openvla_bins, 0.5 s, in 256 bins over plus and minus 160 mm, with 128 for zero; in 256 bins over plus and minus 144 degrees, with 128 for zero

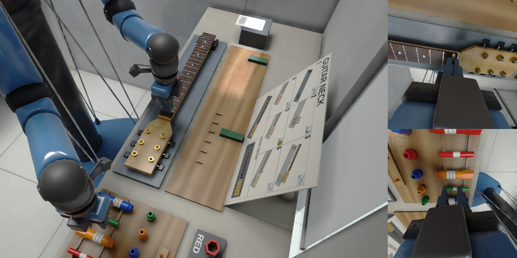R -228 217 643, -3 57 82, -98 -16 7, 23. L -82 -70 848, -3 57 82, -37 76 -54, 5. Base. Camera 742, 3 -57 -82

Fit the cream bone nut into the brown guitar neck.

128 128 128 128 128 128 64 121 135 123 128 127 127 0 128 128 128
